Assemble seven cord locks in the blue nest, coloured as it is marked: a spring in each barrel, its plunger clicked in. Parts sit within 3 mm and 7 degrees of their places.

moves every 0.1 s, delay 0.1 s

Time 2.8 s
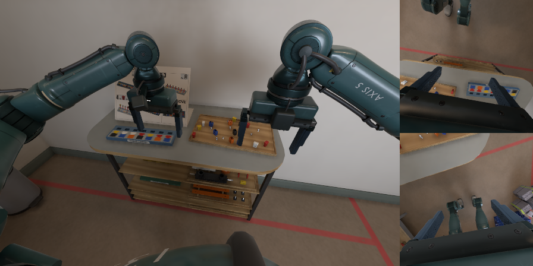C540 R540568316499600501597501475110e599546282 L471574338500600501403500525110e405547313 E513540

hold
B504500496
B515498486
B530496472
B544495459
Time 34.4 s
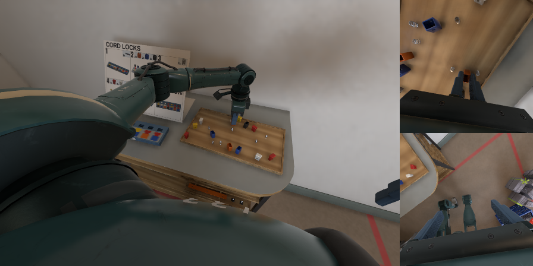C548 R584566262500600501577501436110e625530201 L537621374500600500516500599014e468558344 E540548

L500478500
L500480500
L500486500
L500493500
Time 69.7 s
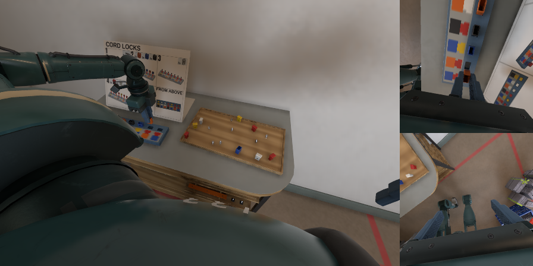C548 R584566262500600501577501436110e625530201 L448611367500600500530500595014e397535316 E540548

L497511501500499500500
L499508500
hold
L500502500
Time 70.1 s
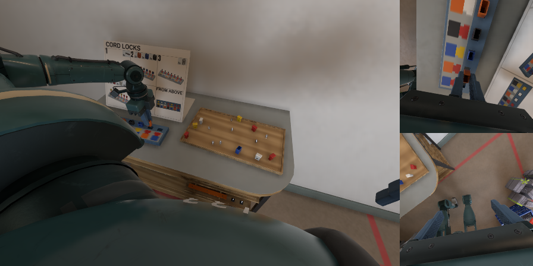C548 R584566262500600501577501436110e625530201 L446616368500600500528500596014e397535316 E540548

hold
hold
hold
L501502500
L501505500
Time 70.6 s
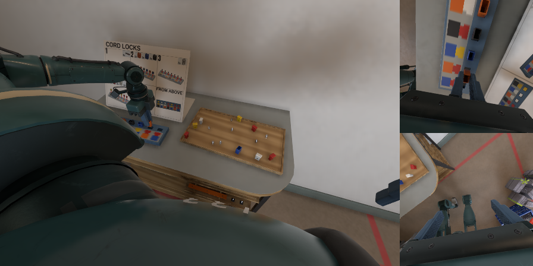C548 R584566262500600501577501436110e625530201 L446616368500600500528500596014e397536316 E540548

L500506500
L500506501
L500506500
L500507500
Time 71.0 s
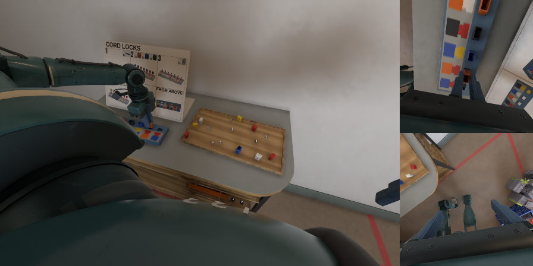C548 R584566262500600501577501436110e625530201 L446619368500600500528500596014e398536317 E540548

L500507500
L500508500
L500507500
L500505500
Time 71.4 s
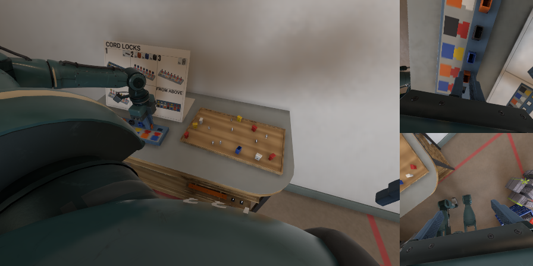C548 R584566262500600501577501436110e625530201 L446622368500600500528500596014e398537318 E540548

hold
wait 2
L500502500500500500514
L500502500500500500511
hold
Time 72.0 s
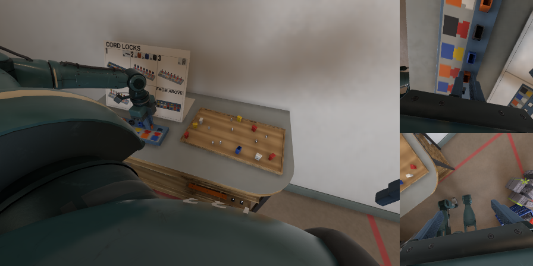C548 R584566262500600501577501436110e624530202 L446622368500600500528500596014e398537318 E540548

hold
L500496500
L500491500
L502484499500499500500
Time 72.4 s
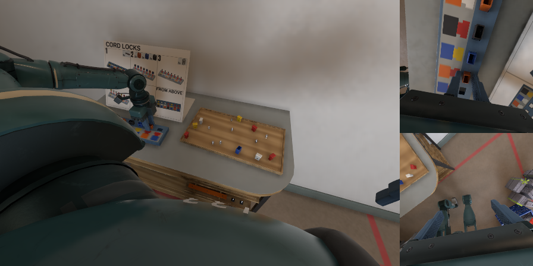C548 R584566262500600501577501436110e625530201 L446622368500600500528500596025e398537318 E540548

L507478497500497500500
L515475495500495500500
L524477492500492500500
L533483489499488500500
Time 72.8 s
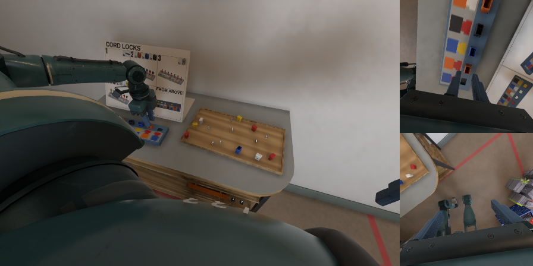C548 R584566262500600501577501436110e625530201 L448615368500600500525500597025e398536317 E540548

L542491486499485501500
L549497483499483501500
L555499481500480500500e526517527
L559500480500479500500e532516529
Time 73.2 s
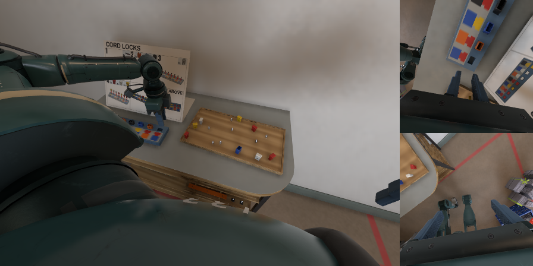C548 R584566262500600501577501436110e625530201 L465609362500600500504500600025e403540323 E540548

L559500480500478500500
L559500480500478500500
L559500480500478500500
L559500480500479500500
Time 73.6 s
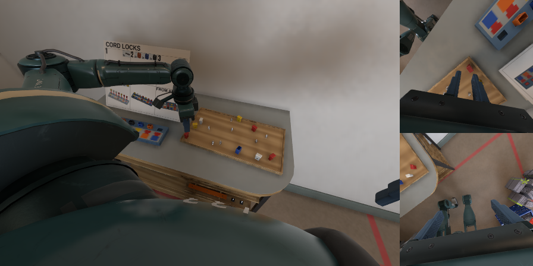C548 R584566262500600501577501436110e624530201 L490609353500600500474500596025e417547335 E540548

L558500481500479500500
L557500481500479500500
L555500481500480500500
L549500484500482500500
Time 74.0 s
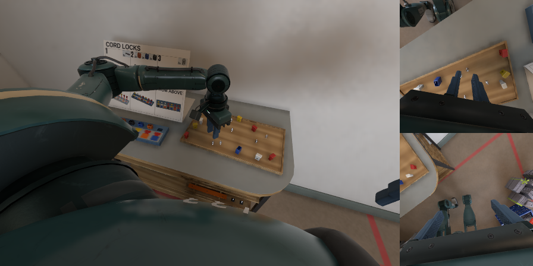C548 R584566262500600501577501436110e625530201 L515609345500600500446500584025e440555343 E540548

L542500486500484500500e543504504
L534502489500487500500
L525506492500491500500
L517510494500494499500
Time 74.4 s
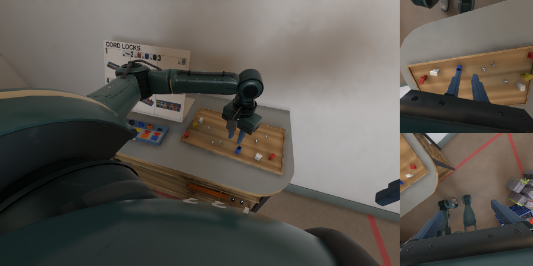C548 R584566262500600501577501436110e624530201 L533609339499600500428500569025e458557345 E540548

L510513497500497499500
L505512498500498500500
L502509499500499500500
L501506500
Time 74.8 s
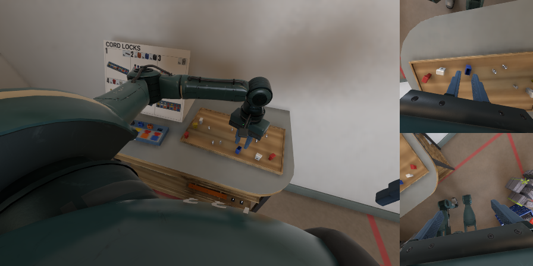C548 R584566262500600501577501436110e625530201 L538614337500600500423500564025e463560344 E540548

hold
hold
hold
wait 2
L497505501500501500500
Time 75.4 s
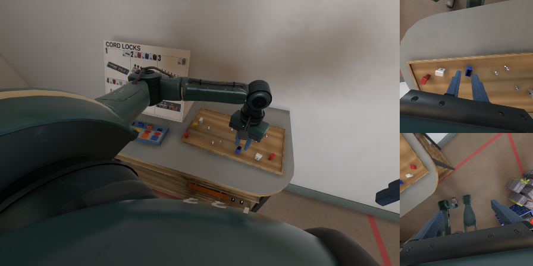C548 R584566262500600501577501436110e625530201 L538616337500600500423500564025e463561344 E540548

L495509502
L496512501
L498511500
L500510500
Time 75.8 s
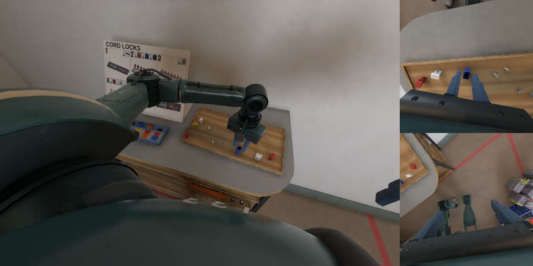C548 R584566262500600501577501436110e625530201 L537619338500600500424500565025e462562344 E540548

L500507501
L500504500
L500502500
hold
